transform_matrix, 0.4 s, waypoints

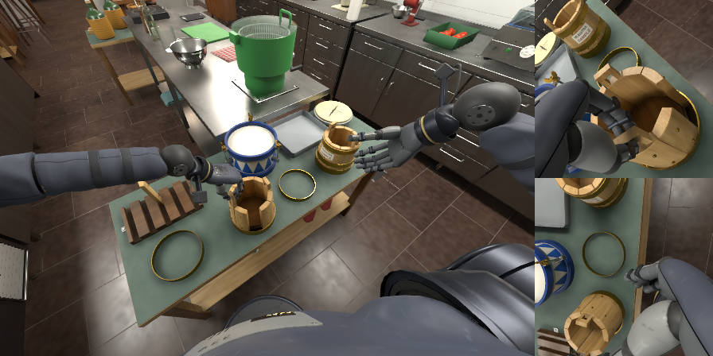R 415 -320 1176, 40 80 -45, 15 -54 -83, 96, tips 15 -12 123, 21 106 124, 4 106 125, -13 107 122, -28 104 102. L 471 11 994, -1 4 -100, -24 97 4, 6, tips 15 -36 124, 23 -58 125, 7 -57 126, -10 -43 56, -22 -42 51. Base. Head -14 53. Camera 122 -18 1528, 58 -15 -80, -24 -97 0
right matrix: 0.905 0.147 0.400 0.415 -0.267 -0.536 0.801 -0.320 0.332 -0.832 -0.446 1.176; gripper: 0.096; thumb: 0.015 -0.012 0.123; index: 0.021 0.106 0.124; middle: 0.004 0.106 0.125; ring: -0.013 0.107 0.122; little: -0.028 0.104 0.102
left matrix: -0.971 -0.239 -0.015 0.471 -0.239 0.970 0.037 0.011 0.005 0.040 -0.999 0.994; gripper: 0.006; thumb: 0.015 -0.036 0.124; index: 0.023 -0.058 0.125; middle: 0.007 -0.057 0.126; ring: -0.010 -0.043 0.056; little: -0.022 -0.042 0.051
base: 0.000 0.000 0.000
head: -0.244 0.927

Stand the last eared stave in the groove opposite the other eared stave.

right matrix: 0.905 0.147 0.399 0.414 -0.267 -0.535 0.801 -0.320 0.331 -0.832 -0.445 1.176
left matrix: -0.971 -0.239 -0.013 0.472 -0.239 0.970 0.046 0.011 0.002 0.048 -0.999 0.984; gripper: 0.000; thumb: 0.017 -0.059 0.116; index: 0.022 -0.048 0.122; middle: 0.006 -0.045 0.120; ring: -0.010 -0.042 0.056; little: -0.021 -0.042 0.051
